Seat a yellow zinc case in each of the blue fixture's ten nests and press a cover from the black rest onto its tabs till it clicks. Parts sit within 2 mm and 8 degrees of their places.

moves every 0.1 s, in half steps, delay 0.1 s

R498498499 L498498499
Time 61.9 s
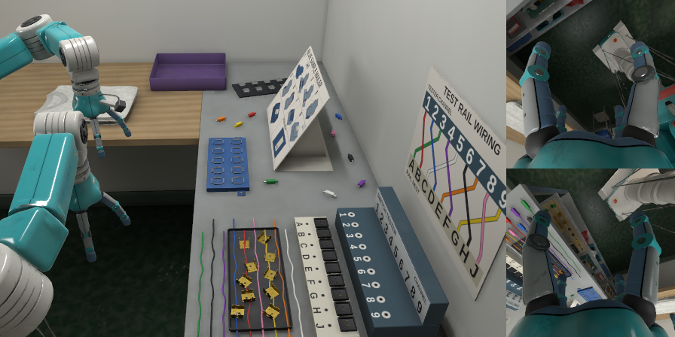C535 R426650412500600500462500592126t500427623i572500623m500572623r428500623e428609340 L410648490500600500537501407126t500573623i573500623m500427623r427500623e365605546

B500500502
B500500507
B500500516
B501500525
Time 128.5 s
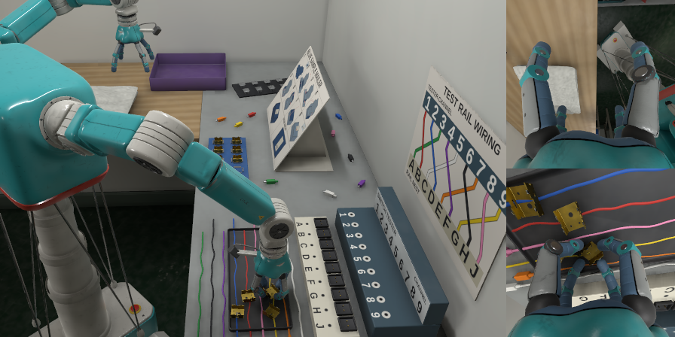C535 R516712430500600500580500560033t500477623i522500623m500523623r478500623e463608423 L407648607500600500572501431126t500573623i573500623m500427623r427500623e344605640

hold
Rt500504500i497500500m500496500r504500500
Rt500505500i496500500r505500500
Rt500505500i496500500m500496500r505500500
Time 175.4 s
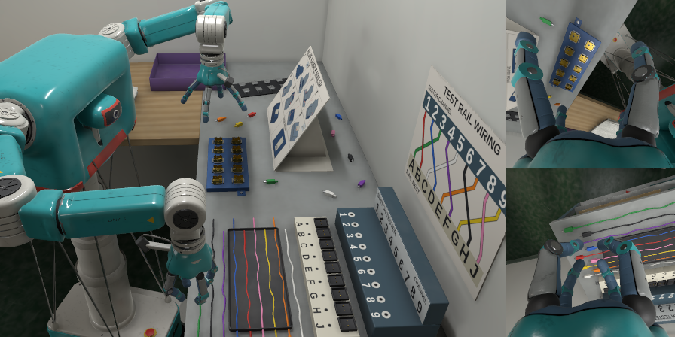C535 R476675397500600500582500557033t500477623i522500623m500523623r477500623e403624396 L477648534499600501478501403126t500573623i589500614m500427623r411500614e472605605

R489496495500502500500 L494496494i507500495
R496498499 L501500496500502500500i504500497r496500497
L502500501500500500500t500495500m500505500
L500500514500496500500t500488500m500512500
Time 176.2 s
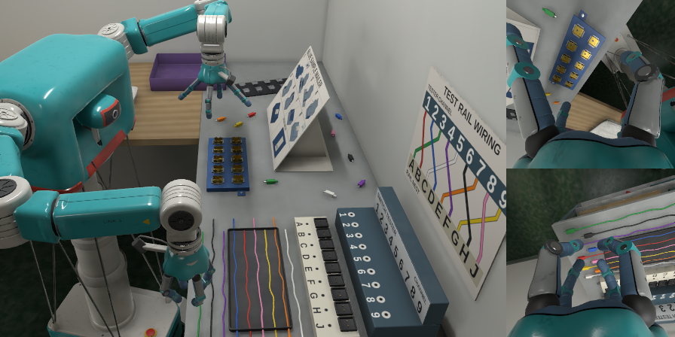C535 R475675396500600500582500557033t500477623i522500623m500523623r477500623e402624395 L479651544500600500484500401100t500557624i596500608m500444624r404500608e472607616

R497496501 L514530611500490500500t500495500m500511500
L513534620500490500500t500494499m500511498
L515534624502488501500t500493500m500511495
L516534622502488501500t500492500m500512491e441510602
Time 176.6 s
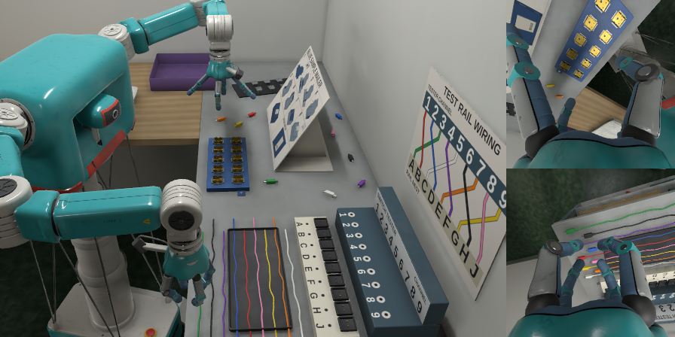C535 R475675396500600500582500557033t500477623i522500623m500523623r477500623e402624395 L482659570500600500492500400078t500550623i596500608m500458621r404500608e463612640

L516534622501488498500t500492499m500513490e432502594
L516534622501488498500t500492497m500512493
L516534622500488500500t500491494m500506496
L516534622500488500500t500489491
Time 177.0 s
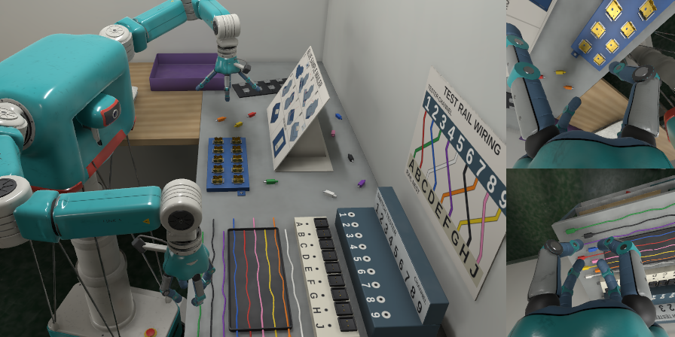C535 R475675396500600500582500557033t500477623i522500623m500523623r477500623e402624395 L486667598500600500501500400053t500539620i596500608m500472612r404500608e447613659

L517534620500488500500t500489491m500503499
L516534622500488500500t500491494
L516534622500488500500t500495499m500501500
L516534622501488498500t500498501i499500501m500511495r501500501
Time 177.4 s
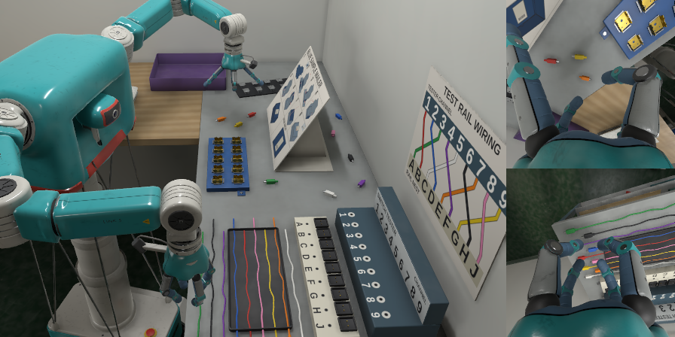C535 R475675396500600500582500557033t500477623i522500623m500523623r477500623e402624395 L489676625499600500510500401039t500527612i596500608m500474611r404500608e432612669

L517534620501488498500t500506502i499500500m500501500r501500500
L516534622500488500500t500500499
L518534623500490500500t500497498i501500499r499500499
L519534622501490498500i502500498r498500498
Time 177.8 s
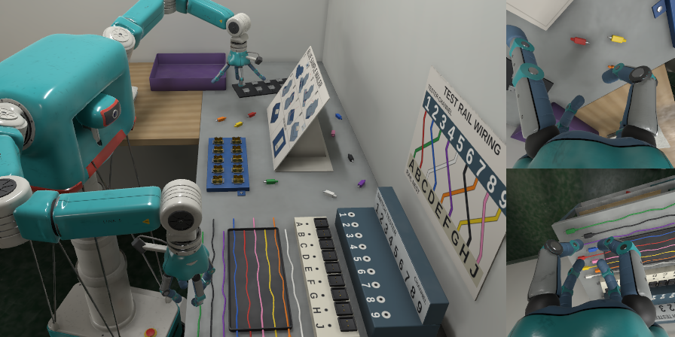C535 R475675396500600500582500557033t500477623i522500623m500523623r477500623e402624395 L493684652500600499519500402038t500527612i593500611m500476611r407500611e425612672

L516534622501488498500i502500498r498500498
L516534622501488498500i503500497r497500497
L516536619500490500500i502500498r498500498
L515544609500492500500e534534492
